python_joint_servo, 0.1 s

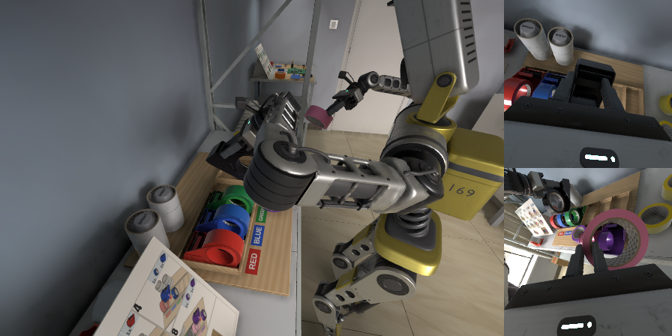R joints 113 98 -100 139 126 -43 -7, 338 -183 258, 40 79 -46, 72 -59 -38, 17. L joints 119 51 -105 123 60 -90 95, 493 246 255, 68 31 -66, 42 -91 0, 49. Torso joints 448. Base. Camera 115 680 605, 45 -67 -59, -83 -56 1
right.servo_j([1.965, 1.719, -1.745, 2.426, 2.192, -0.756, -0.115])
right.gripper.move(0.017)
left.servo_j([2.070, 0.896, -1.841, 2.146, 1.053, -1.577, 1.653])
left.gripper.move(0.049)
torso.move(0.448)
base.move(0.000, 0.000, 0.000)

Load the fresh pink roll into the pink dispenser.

right.servo_j([1.966, 1.721, -1.745, 2.426, 2.194, -0.756, -0.118])
right.gripper.move(0.000)
left.servo_j([2.054, 0.872, -1.842, 2.125, 1.045, -1.571, 1.662])
left.gripper.move(0.030)
